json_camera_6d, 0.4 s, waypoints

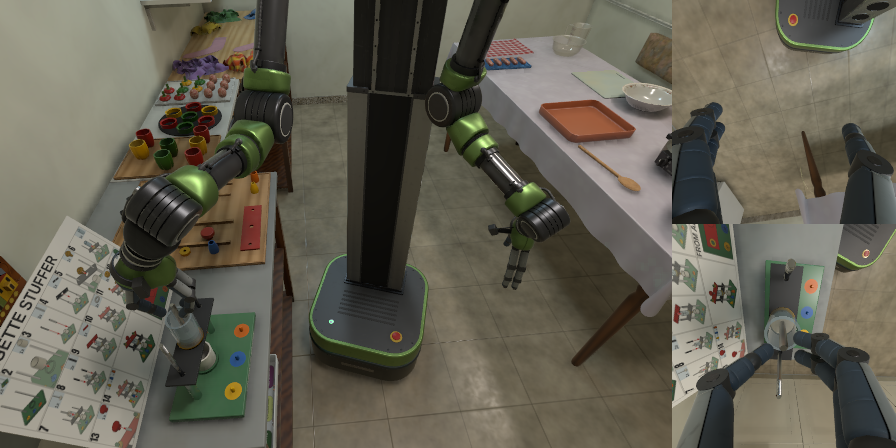R -296 151 662, 4 69 72, 97 -20 13, 21, tips 0 -20 145, 12 19 147, -12 18 147. L 471 103 1000, 2 71 70, 26 -68 68, 126, tips 0 75 145, 12 -74 147, -12 -74 147. Base. Camera 809, -2 -71 -70
{"right": {"position": [-0.296, 0.151, 0.662], "rotation": [-0.233, -0.694, 0.681, 0.972, -0.195, 0.133], "gripper": 0.021, "thumb": [0.000, -0.020, 0.145], "index": [0.012, 0.019, 0.147], "middle": [-0.012, 0.018, 0.147]}, "left": {"position": [0.471, 0.103, 1.000], "rotation": [-0.966, -0.171, 0.195, 0.259, -0.682, 0.684], "gripper": 0.126, "thumb": [0.000, 0.075, 0.145], "index": [0.012, -0.074, 0.147], "middle": [-0.012, -0.074, 0.147]}, "base": [0.000, 0.000, 0.000]}

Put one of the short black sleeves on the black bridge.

{"right": {"position": [-0.334, 0.095, 0.673], "rotation": [-0.175, -0.703, 0.689, 0.984, -0.154, 0.092], "gripper": 0.031, "thumb": [0.000, -0.025, 0.145], "index": [0.012, 0.023, 0.147], "middle": [-0.012, 0.024, 0.147]}, "left": {"position": [0.471, 0.103, 1.000], "rotation": [-0.966, -0.171, 0.195, 0.259, -0.682, 0.684], "gripper": 0.126, "thumb": [0.000, 0.075, 0.145], "index": [0.012, -0.074, 0.147], "middle": [-0.012, -0.074, 0.147]}, "base": [0.000, 0.000, 0.000]}
